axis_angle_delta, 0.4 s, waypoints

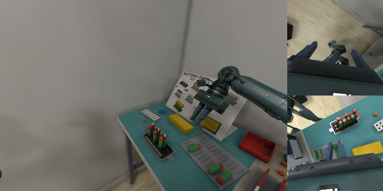R 530 -97 164, -28 46 -84, 85 53 1, 17. L 141 469 140, 0 0 -100, 87 -50 0, 110. Base. Head 14 25. Camera 119 22 447, 88 22 -42, 24 -97 0

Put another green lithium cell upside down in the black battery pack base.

right position: 0.4 2.2 1.7; rotation: 0.83 0.54 -0.15 9.1; gripper: 0.9
left position: 0.0 0.0 0.0
base: 0.0 0.0 0.0
